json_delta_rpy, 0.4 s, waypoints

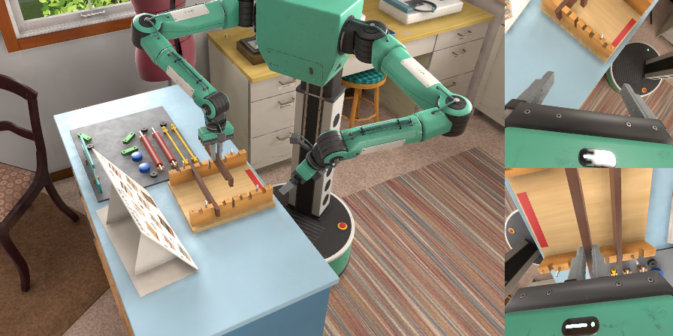R 522 -81 158, 3 -1 -100, 85 -53 3, 11. L 562 245 237, -2 -53 -85, -100 4 1, 110. Base. Camera 1602 760 1267, -64 -41 -65, -54 84 0

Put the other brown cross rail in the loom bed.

{"right": {"position": {"x": -25.0, "y": 59.5, "z": -27.9}, "rotation": {"roll": 0.6, "pitch": 1.3, "yaw": 0.0}, "grip": 0.00}, "left": {"position": {"x": 0.0, "y": 0.5, "z": -0.5}, "rotation": {"roll": 0.1, "pitch": 0.0, "yaw": 0.0}}}
